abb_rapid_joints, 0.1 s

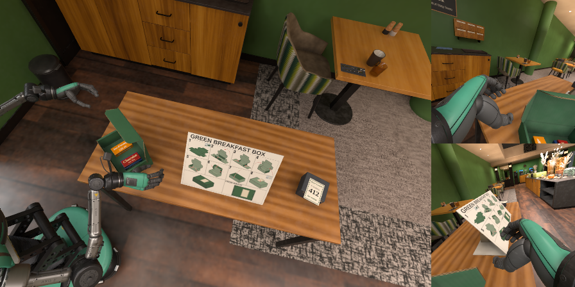R joints 48 30 -30 112 -11 -89 108, 652 -228 191, 76 16 -63, 34 -92 18, 48, tips 15 15 124, 21 79 126, 4 78 125, -13 79 122, -27 81 109. L joints 44 55 -18 106 61 -43 56, 643 233 226, 40 -69 -60, -92 -29 -27, 48, tips 15 -15 124, 21 -78 125, 4 -78 125, -12 -79 122, -27 -81 109. Torso joints 182. Base. Camera 542 -604 1065, 39 29 -87, 71 -69 9
T_ROB_R: MoveAbsJ [47.9,29.8,-29.8,112.3,-10.7,-89.4,108.1], vmax, fine, tool0;
T_ROB_R: g_MoveTo 48.2;
T_ROB_R: Set_thumb [15.2,15.2,124.5];
T_ROB_R: Set_index [21.1,78.6,125.5];
T_ROB_R: Set_middle [3.7,78.2,125.3];
T_ROB_R: Set_ring [-12.5,79.0,121.6];
T_ROB_R: Set_little [-27.5,80.5,109.4];
T_ROB_L: MoveAbsJ [43.8,55.5,-18.3,106.4,61.0,-42.6,56.2], vmax, fine, tool0;
T_ROB_L: g_MoveTo 48.0;
T_ROB_L: Set_thumb [14.8,-15.2,124.4];
T_ROB_L: Set_index [21.0,-78.1,125.5];
T_ROB_L: Set_middle [3.9,-78.2,125.5];
T_ROB_L: Set_ring [-12.2,-78.7,121.9];
T_ROB_L: Set_little [-27.3,-80.9,109.0];
Set_torso [181.6];
Set_base [0.0,0.0,0.0];

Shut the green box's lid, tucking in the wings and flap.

T_ROB_R: MoveAbsJ [47.9,29.7,-29.8,112.2,-10.7,-89.4,108.1], vmax, fine, tool0;
T_ROB_R: g_MoveTo 48.1;
T_ROB_R: Set_thumb [15.3,15.3,124.4];
T_ROB_R: Set_index [21.2,79.4,125.2];
T_ROB_R: Set_middle [3.6,78.7,125.5];
T_ROB_R: Set_ring [-12.6,79.1,121.5];
T_ROB_R: Set_little [-27.2,80.3,109.2];
T_ROB_L: MoveAbsJ [43.0,49.2,-18.7,109.6,35.5,-50.7,77.8], vmax, fine, tool0;
T_ROB_L: Set_thumb [14.8,-15.8,124.3];
T_ROB_L: Set_index [20.9,-77.6,125.5];
T_ROB_L: Set_middle [3.9,-78.3,125.5];
T_ROB_L: Set_ring [-12.2,-78.4,121.1];
T_ROB_L: Set_little [-27.1,-80.8,109.0];
